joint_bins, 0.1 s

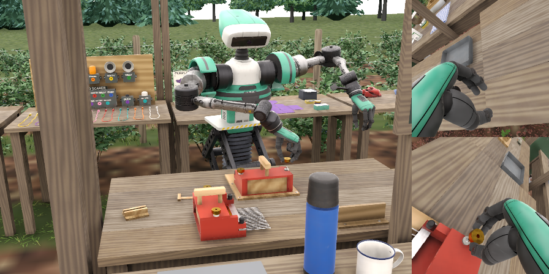R joints 87 36 -88 77 110 -59 -44, 555 -69 965, -1 -1 -100, 21 98 -1, 19, tips 15 29 124, 24 64 125, 6 62 125, -10 42 56, -22 42 51. L joints 32 103 -35 126 69 -49 45, 432 378 1008, 0 1 -100, -100 -8 0, 32, tips 15 -23 124, 24 -70 126, 6 -70 125, -10 -40 66, -21 -39 59. Torso joints 292. Base. Camera 1879 -911 1505, -90 35 -28, 37 93 -3

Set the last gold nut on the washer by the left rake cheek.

128 128 128 128 127 128 128 13 128 128 128 128 128 128 128 128 128 128 128 128 128 128 128 128 128 128 128 128 128 128 84 128 128 128 128 128 128 128 128 128 128 128 128 128 128 128 128 128 128 128
